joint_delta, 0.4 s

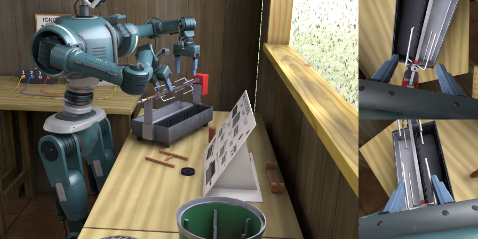R joints 77 0 -87 114 -121 66 34, 274 199 226, 9 61 -79, 99 -14 1, 51. L joints 133 92 -121 130 -83 100 119, 304 370 264, 0 0 -100, -99 17 0, 76. Torso joints 494. Base. Camera 1052 -1533 705, -36 88 -31, 92 38 2

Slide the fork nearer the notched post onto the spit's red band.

R500500500500500500500525 B500500500
